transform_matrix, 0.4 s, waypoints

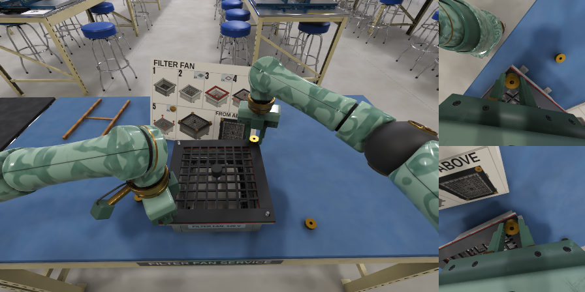R 585 -108 129, 0 0 -100, -21 -98 0, 27. L 344 125 128, 0 1 -100, 87 49 0, 27. Base. Head 0 46. Camera 148 1 550, 69 0 -72, 0 -100 0
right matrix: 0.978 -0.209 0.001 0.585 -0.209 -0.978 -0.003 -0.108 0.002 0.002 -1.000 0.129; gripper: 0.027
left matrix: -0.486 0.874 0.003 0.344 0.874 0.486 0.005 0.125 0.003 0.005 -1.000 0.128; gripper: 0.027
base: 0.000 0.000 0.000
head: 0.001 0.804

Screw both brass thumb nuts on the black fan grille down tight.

right matrix: 0.559 -0.829 -0.001 0.586 -0.829 -0.559 0.000 -0.110 0.000 0.001 -1.000 0.128; gripper: 0.000
left matrix: 0.258 0.966 -0.002 0.344 0.966 -0.258 0.001 0.125 0.000 -0.003 -1.000 0.128; gripper: 0.000
